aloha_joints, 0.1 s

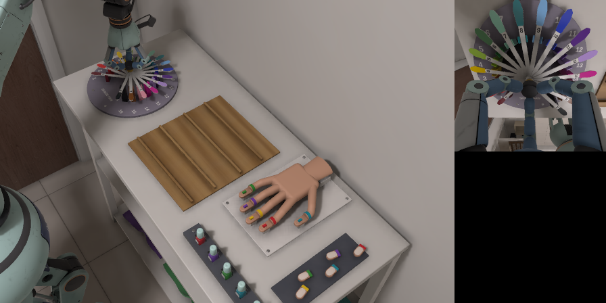R joints -32 43 85 -5 46 154, 473 309 877, 0 1 -100, -48 -88 -1, 25, tips 0 -22 132, 17 10 131, -18 9 132. Torso joints 281. Base. Camera 70 -758 1829, 37 52 -77, 82 -57 0
[-0.558, 0.752, 1.476, -0.091, 0.799, 2.692, 0.18, 0.000, -0.022, 0.132, 0.017, 0.010, 0.131, -0.018, 0.009, 0.132, 0.281, 0.000, 0.000, 0.000]

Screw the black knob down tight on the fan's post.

[-0.561, 0.753, 1.478, -0.102, 0.797, 2.330, 0.22, 0.000, -0.025, 0.132, 0.018, 0.011, 0.131, -0.020, 0.011, 0.133, 0.281, 0.000, 0.000, 0.000]
